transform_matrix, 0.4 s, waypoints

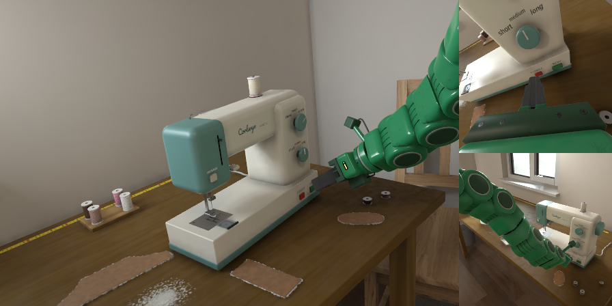R 641 532 818, 45 71 -55, 71 -66 -26, 0. Camera -184 637 1192, 94 10 -32, 6 -99 -14
matrix: 0.543 0.708 0.452 0.641 0.268 -0.656 0.706 0.532 0.796 -0.262 -0.546 0.818; gripper: 0.000

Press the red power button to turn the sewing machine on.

matrix: 0.421 0.775 0.471 0.645 0.451 -0.629 0.633 0.541 0.787 -0.054 -0.614 0.785
